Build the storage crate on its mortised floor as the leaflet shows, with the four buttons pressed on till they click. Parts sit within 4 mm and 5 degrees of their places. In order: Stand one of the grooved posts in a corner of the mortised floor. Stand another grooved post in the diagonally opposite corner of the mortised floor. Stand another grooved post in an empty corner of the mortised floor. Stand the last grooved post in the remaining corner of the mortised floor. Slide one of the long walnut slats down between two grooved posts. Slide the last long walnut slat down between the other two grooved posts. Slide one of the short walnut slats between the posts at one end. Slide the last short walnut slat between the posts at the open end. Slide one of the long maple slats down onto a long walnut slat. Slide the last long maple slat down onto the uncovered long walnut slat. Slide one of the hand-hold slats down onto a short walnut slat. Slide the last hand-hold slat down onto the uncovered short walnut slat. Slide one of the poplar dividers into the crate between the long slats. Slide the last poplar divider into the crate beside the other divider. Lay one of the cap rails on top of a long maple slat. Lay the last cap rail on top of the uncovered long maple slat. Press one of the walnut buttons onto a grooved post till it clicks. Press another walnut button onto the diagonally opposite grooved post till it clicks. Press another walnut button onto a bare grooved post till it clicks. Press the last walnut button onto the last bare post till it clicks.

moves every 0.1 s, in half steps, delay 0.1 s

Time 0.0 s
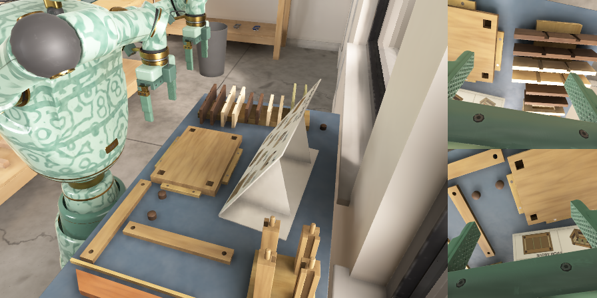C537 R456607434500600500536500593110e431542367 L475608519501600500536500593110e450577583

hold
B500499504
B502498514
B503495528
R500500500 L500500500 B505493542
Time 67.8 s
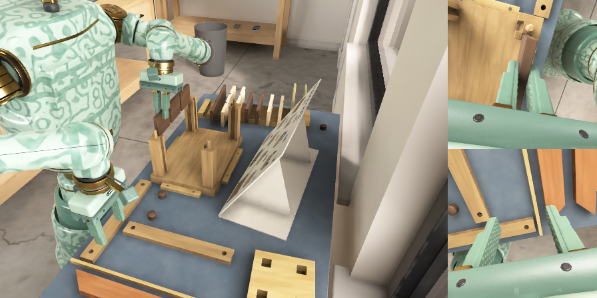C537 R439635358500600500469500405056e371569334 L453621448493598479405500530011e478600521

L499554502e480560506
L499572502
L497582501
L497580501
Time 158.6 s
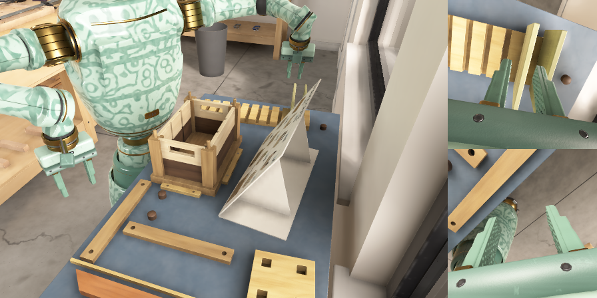C537 R411635389500600500426500433056e341569402 L565627532504598520598500479027e535575587

L507510507
hold
hold
hold
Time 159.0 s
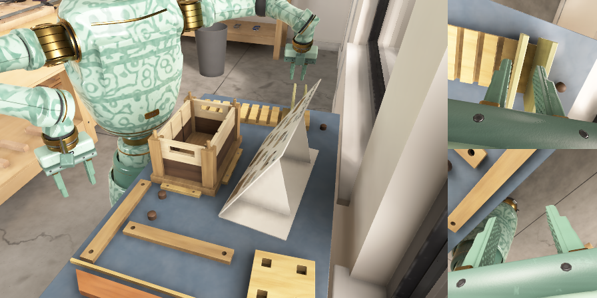C537 R411635389500600500426500433056e341569402 L566629533504598521598500479027e535575588

L499512502
L497526501
L497542501498500499500
L497550501
L499548502
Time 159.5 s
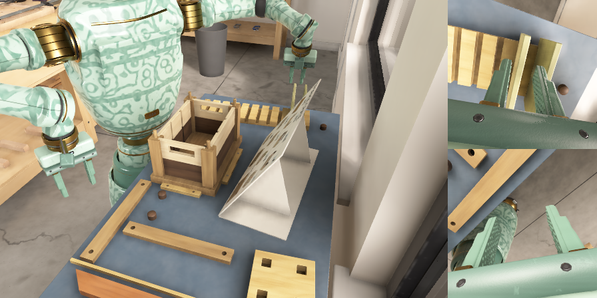C537 R411635389500600500426500433056e341569402 L566635533505598520598500479027e535577588

L499536502
L500526500
L500518500
hold
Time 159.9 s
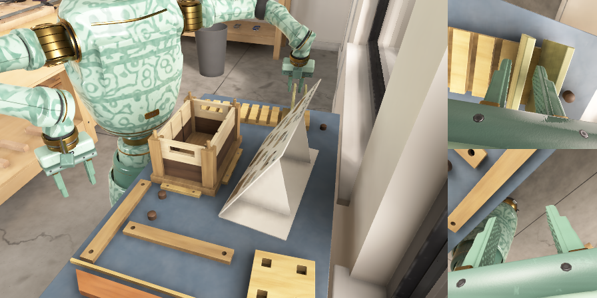C537 R411635389500600500426500433056e341569402 L566643533505598520598499479027e535579588

L499502502
hold
hold
L500500500500502500473
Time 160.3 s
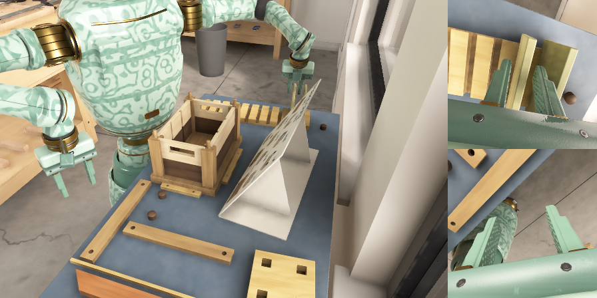C537 R411635389500600500426500433056e341569402 L566643533505598520598499479027e535579588

hold
hold
hold
L498496499
L498482499
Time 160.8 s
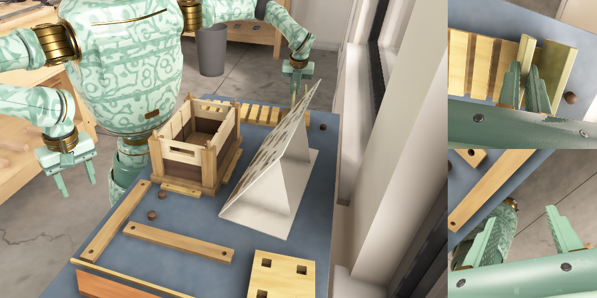C537 R411635389500600500426500433056e341569402 L566644533505598520598499478008e535579588

L500466500
L498450499
L493442496
L478432478500512500500
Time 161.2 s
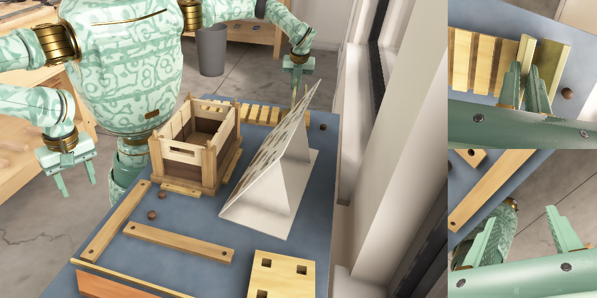C537 R411635389500600500426500433056e341569402 L566638533505598520598499478008e535578588

L459424461500526500500
L444420446502542501500
L438422442501550503500
L434424437501558503500
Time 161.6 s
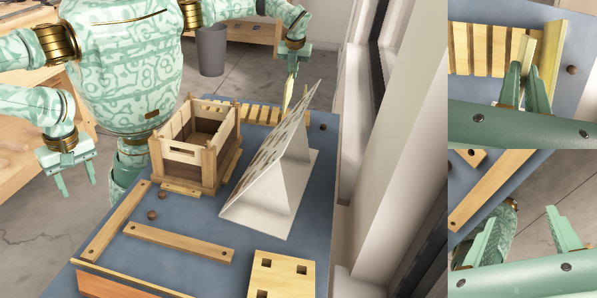C537 R411635389500600500426500433056e341569402 L557621525510598518590499457008e536573584

L432428436502564501500
L429432434500568500500
L425434432499570502500
L421444431501568503500
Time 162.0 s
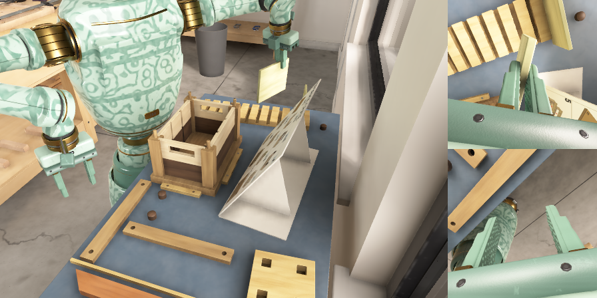C537 R411635389500600500426500433056e341569402 L543606511517598512562499422008e539565573

L418452429501568503500e505456431
L413462425499568502500e501456429
L408470425499568502500
L408480425500564500500
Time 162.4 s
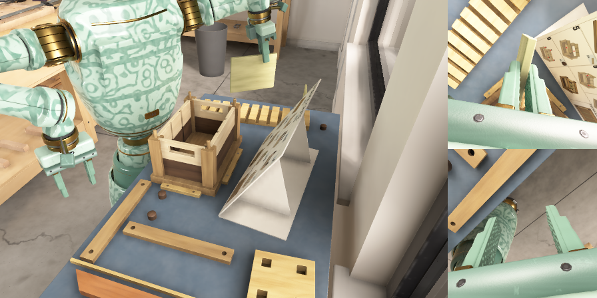C537 R411635389500600500426500433056e341569402 L528598498520598505524500403008e540559562

L406488424499560502500
L405494423499554502500
L404498424499548502500
L406504428499530502500
